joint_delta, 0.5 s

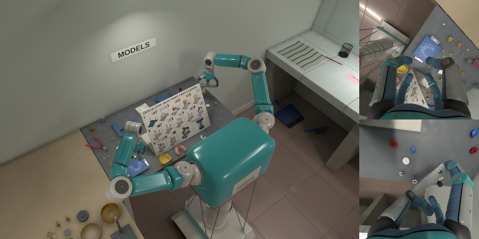R joints 118 59 -117 78 125 -76 69, 547 -305 149, 0 0 -100, 77 -64 0, 2, tips 0 24 85, 69 0 122, 0 39 123, -64 0 123. L joints 96 103 -69 129 -62 96 128, 314 371 199, 0 0 -100, 17 98 0, 40, tips 0 27 123, 27 0 123, 0 -27 123, -27 0 123. Torso joints 370. Base. Camera -473 703 1474, 51 -39 -77, -59 -80 2

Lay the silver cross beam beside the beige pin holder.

R529587462584483515539500t500500500i492500502m500500500r509500502 L496510500498499501487501t500500500i500500500m500500500r499500500 B501495552
